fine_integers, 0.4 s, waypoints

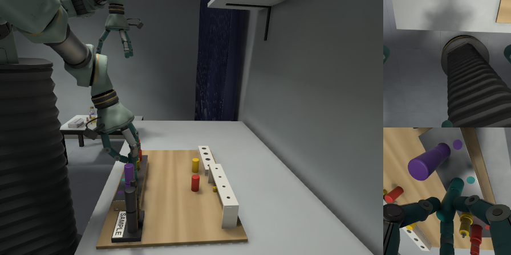R 299 -468 115, 29 -15 -94, -5 98 -17, 21, tips 0 -18 146, 16 9 147, -17 9 146. L 452 -25 360, 0 0 -100, 0 -100 0, 142, tips 0 82 147, 71 -41 147, -71 -41 147. Base. Camera 76 -1011 400, 58 74 -33, 79 -61 4
29899,-46814,11524,-1037,28368,-2299,2083,0,-1816,14648,1577,860,14687,-1667,938,14620,45200,-2489,36046,-31403,-27,41,14210,0,8201,14657,7109,-4105,14652,-7110,-4105,14652,0,0,0

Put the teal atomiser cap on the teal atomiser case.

29890,-46797,12361,-1040,28365,-2303,2685,0,-2116,14548,1975,1019,14644,-1805,997,14600,45207,-2504,36041,-31412,-26,47,14210,0,8202,14656,7109,-4106,14652,-7110,-4105,14652,-5,-8,-3
